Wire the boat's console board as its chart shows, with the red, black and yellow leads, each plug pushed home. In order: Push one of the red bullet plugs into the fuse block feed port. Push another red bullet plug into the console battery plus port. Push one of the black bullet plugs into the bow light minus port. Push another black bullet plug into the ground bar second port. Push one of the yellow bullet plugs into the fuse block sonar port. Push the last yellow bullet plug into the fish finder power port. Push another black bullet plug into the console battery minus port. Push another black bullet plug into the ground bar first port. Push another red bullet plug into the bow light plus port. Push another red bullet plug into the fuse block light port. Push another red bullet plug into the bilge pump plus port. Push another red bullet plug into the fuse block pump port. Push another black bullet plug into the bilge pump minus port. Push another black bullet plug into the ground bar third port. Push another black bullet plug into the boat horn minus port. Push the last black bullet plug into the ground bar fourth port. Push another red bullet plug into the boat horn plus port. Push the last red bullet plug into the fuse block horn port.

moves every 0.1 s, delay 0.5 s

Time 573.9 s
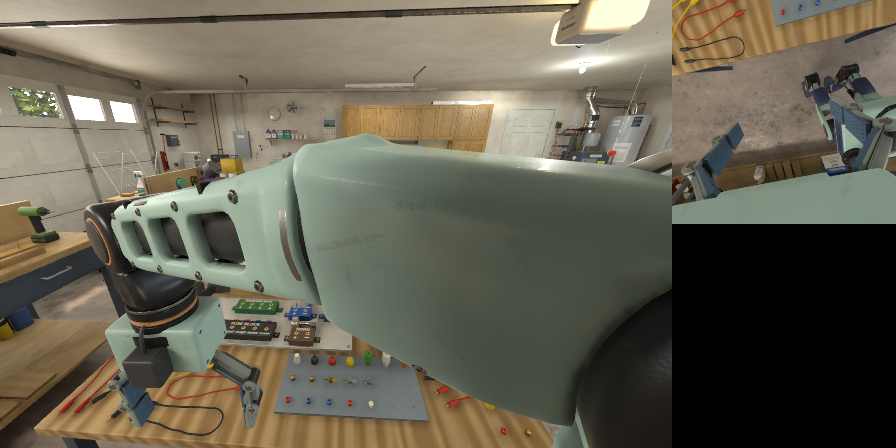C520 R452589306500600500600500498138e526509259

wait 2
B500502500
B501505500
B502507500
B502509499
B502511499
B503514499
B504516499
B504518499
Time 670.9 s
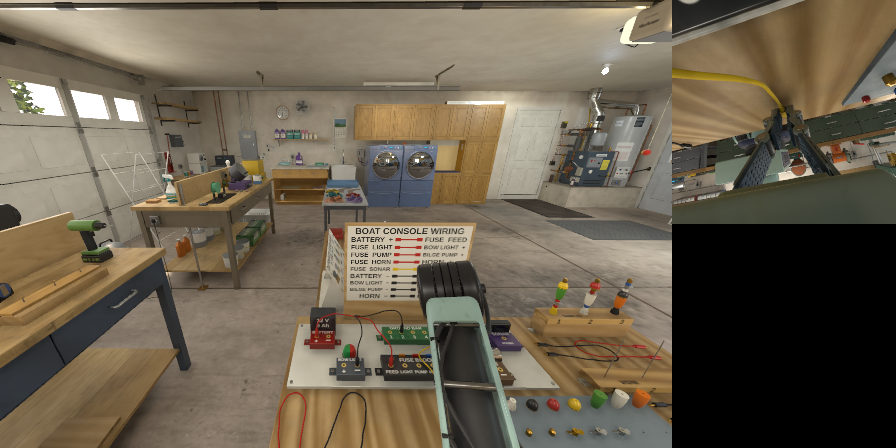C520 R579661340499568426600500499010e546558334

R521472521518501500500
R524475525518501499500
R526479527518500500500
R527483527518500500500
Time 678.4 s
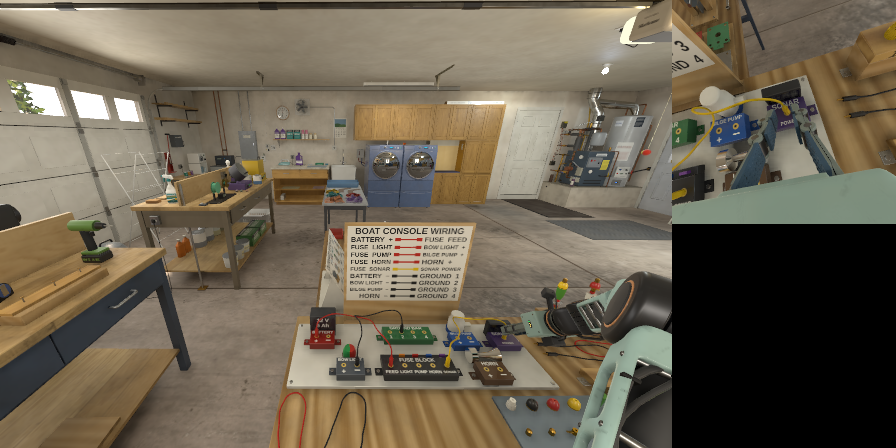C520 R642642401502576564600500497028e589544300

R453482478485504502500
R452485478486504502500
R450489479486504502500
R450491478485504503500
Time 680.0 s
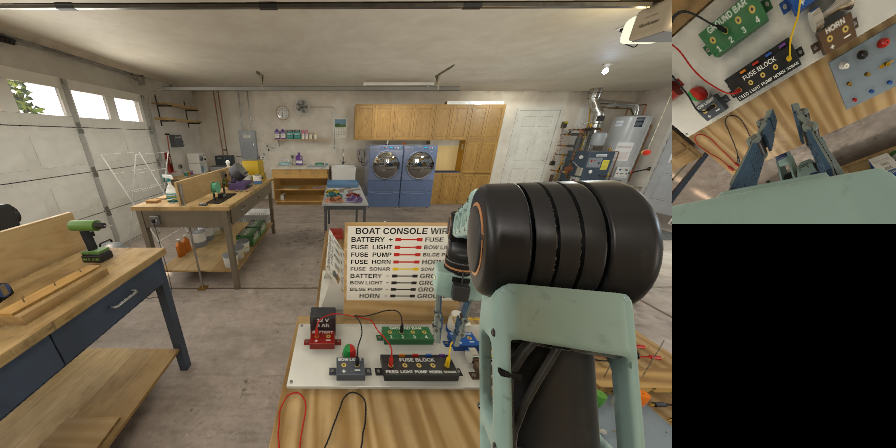C520 R567613366498600492596500473030e539517293

R451511480487504506500
R452513480487504506500
R452515481488505506500
R453519481488505506500
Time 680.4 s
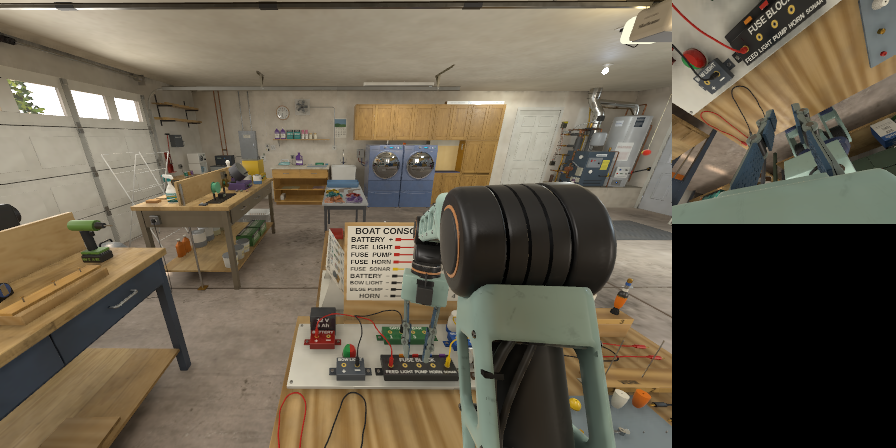C520 R545615357491596473594499466030e534518295

R455523481487504506500e487515520
R458527483488504507500e487518523
R463532486488505507500
R469536488489505506500
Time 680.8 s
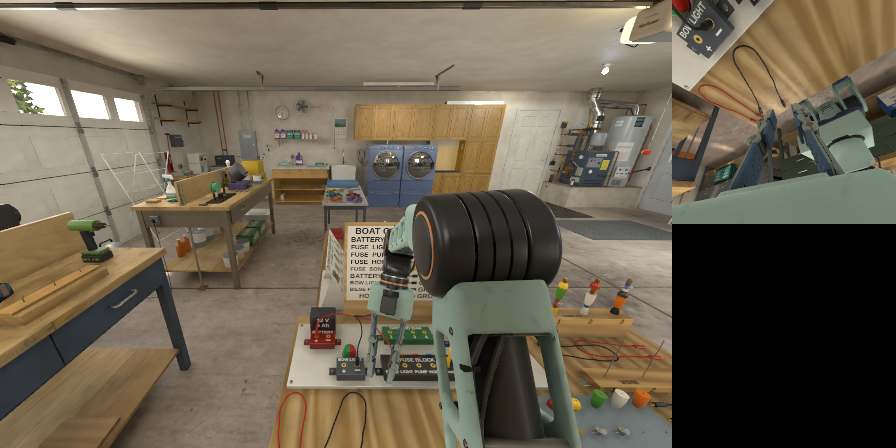C520 R523620348481588456592500460030e530521300

R477539491491504506500
R484537493493503505500
R492531497495502503500
R496523499498501502500
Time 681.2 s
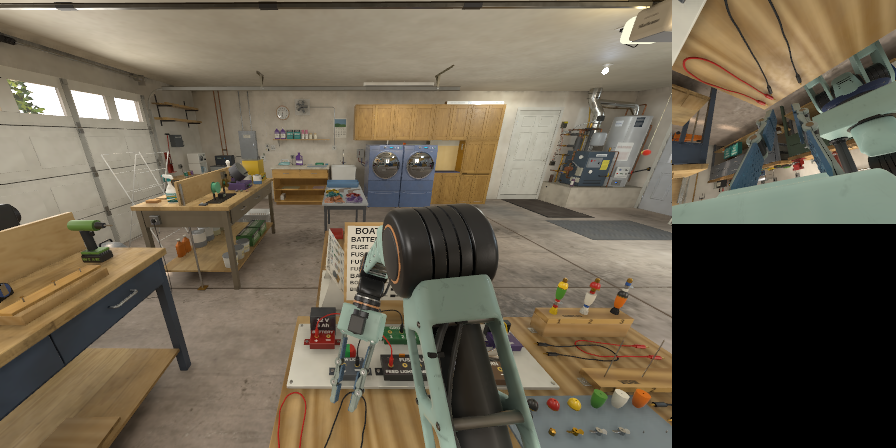C520 R503630340471576442589500455030e525527308

R498514499500501501500
R500507499
R501503500
hold
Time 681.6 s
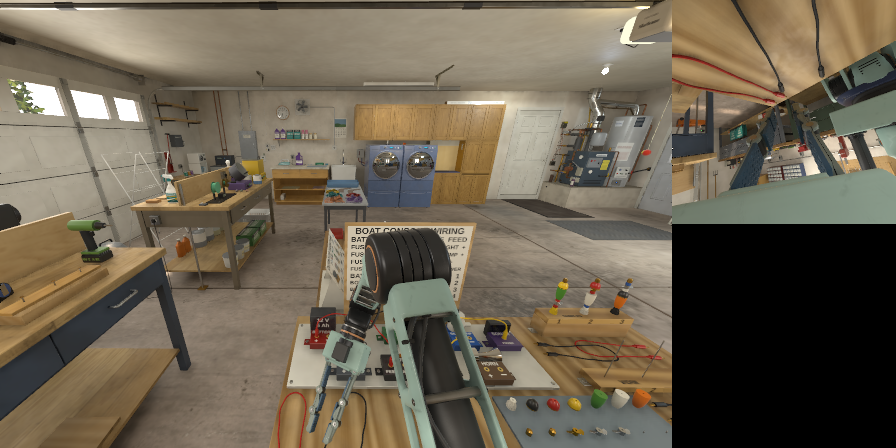C520 R492646336461563433587500450030e523539321

hold
R500500500500500500494
R499501498
R499503497
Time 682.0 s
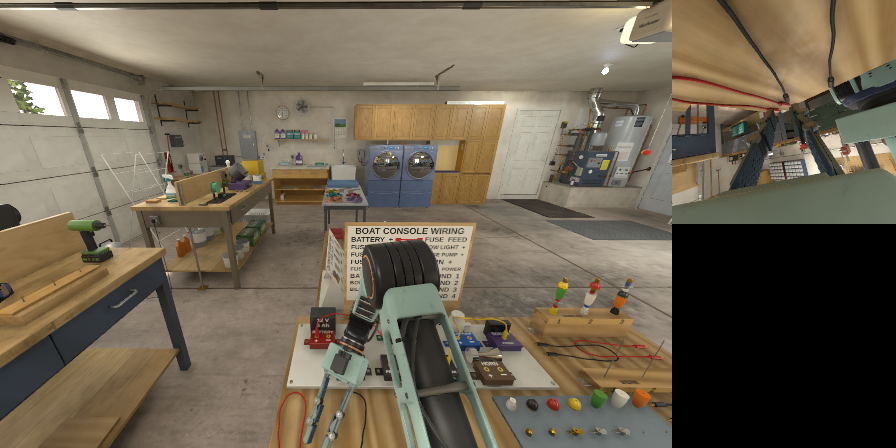C520 R491654335459561432586500449030e523544326

R499503496
R499503495
R499503495
R499504496
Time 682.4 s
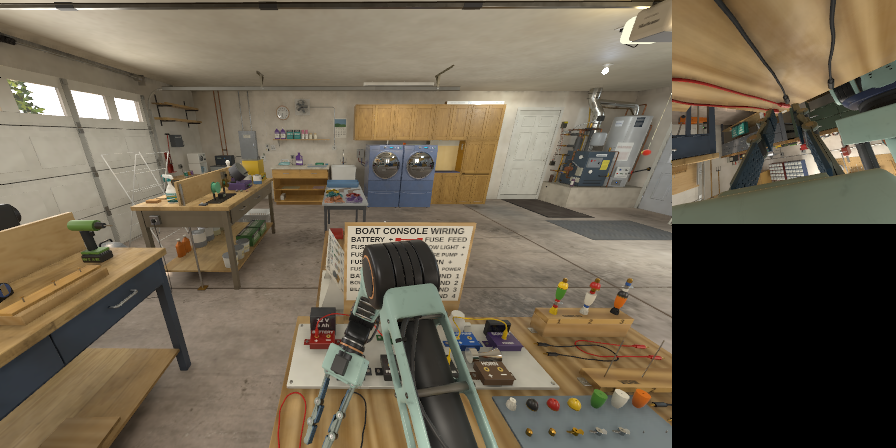C520 R491654335459561432586500449027e523544326

R499504496
R499503496
R498503496
R498503496
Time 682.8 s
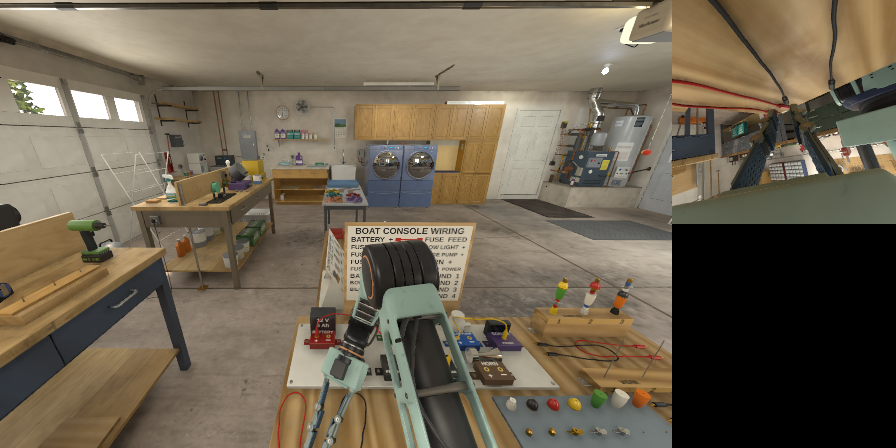C520 R490655333459561432586500449024e522544326

R499504495
R499503495
R499503496
R499503497501500499500
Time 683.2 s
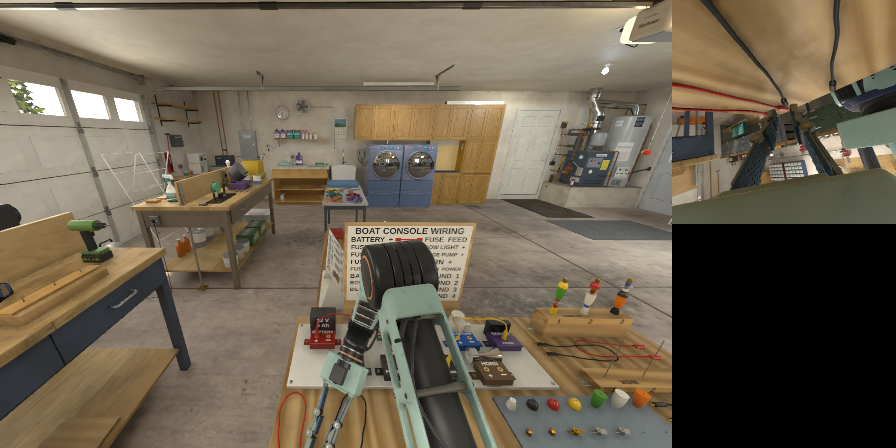C520 R490657332459561432586500449024e522545326

R499504496
R498504496500500500500
R498505496
R499504497
